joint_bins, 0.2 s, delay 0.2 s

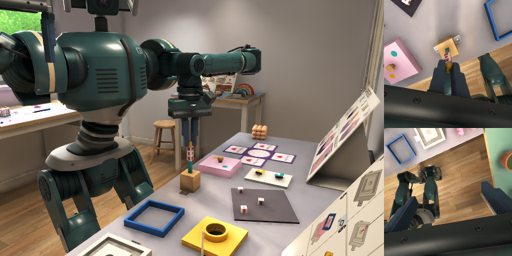R joints 22 127 11 122 -41 98 -149, 254 -330 1195, 0 0 -100, 0 -100 0, 110. L joints 93 29 -91 125 -88 89 67, 318 59 964, 1 0 -100, -49 -87 0, 12. Torso joints 386. Base. Camera 780 -523 1199, -59 76 -26, 79 62 0

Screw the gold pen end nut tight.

128 128 128 128 128 128 128 255 125 129 131 128 128 130 44 0 128 128 128 128
